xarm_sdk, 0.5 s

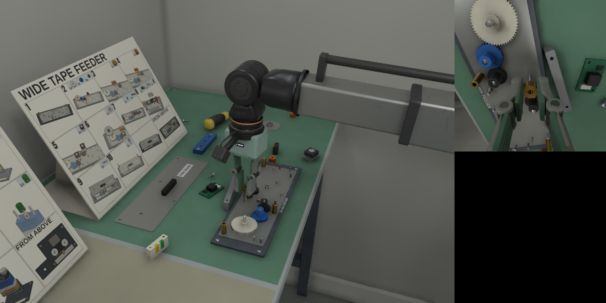R 802 -29 55, 0 0 -100, 99 -17 0, 15. Base. Camera 578 673 561, 30 -81 -50, -94 -35 0
arm.set_servo_cartesian([801.8, -28.6, 55.4, 180.0, -0.3, 80.2])
arm.set_gripper_position(137)
base.move(0.0, 0.0, 0.0)

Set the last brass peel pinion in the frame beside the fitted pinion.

arm.set_servo_cartesian([801.8, -28.7, 42.7, 180.0, -0.3, 80.2])
arm.set_gripper_position(87)
